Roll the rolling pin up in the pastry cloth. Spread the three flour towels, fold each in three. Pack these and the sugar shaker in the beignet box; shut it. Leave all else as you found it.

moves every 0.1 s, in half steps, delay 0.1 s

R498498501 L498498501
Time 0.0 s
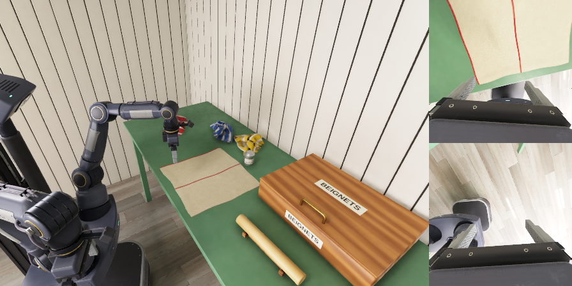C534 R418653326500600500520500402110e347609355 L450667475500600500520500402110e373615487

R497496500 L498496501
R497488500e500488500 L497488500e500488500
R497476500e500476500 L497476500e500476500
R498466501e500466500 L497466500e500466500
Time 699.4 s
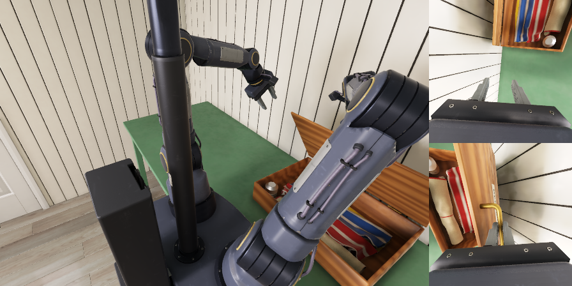C534 R618606413542587527574450545010e562539327 L551598472548582530430557456049e470531400

L448508540493500510500
L466504525496500508500
L487500507
hold
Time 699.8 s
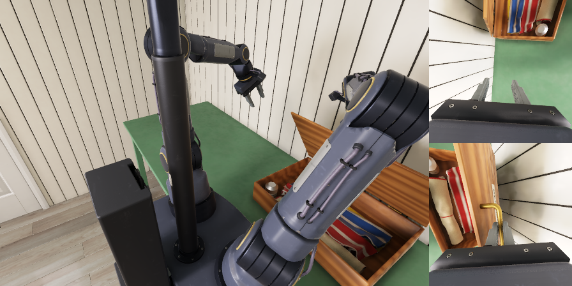C534 R618606413542587527574450545010e562539327 L543600479543586527427550454049e469531405

hold
hold
hold
R495502496
R488506494
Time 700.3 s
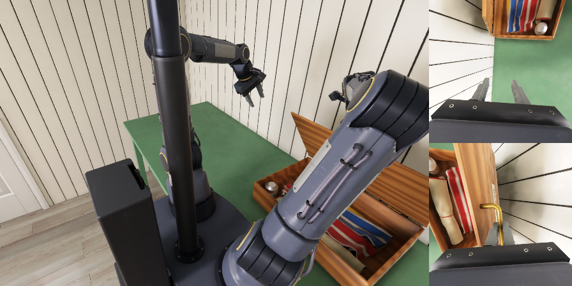C534 R618606413542587527574450545010e562539327 L543600479542587527426550454049e469531404

R482510488
R479512488
R477516485
R473520483
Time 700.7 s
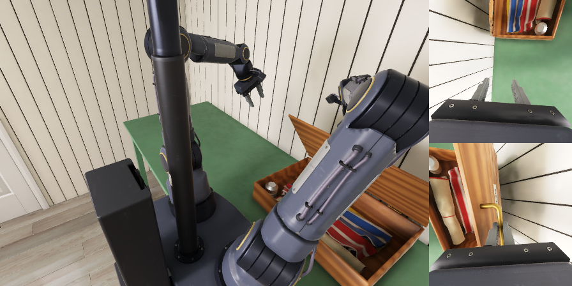C534 R614608410542586527574450545010e560538324 L543600479542587527426550454049e469531404

R469524481
R468526479
R465528479
R464532477
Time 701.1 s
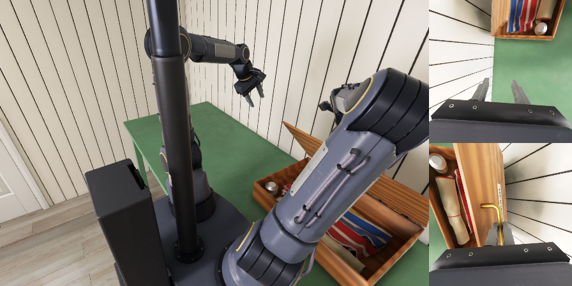C534 R609613407542586527574450545010e558537321 L543600479542587527426550454049e469531405

R465532479
R466534477
R466536477
R469534481
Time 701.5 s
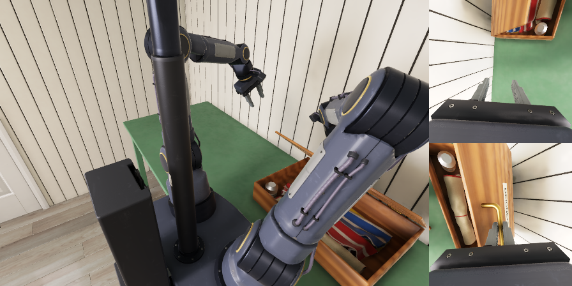C534 R601620402542586527574450545010e555536319 L543600479542587527427550454049e469531405

R469538481
R472538481
R472540481
R472540481
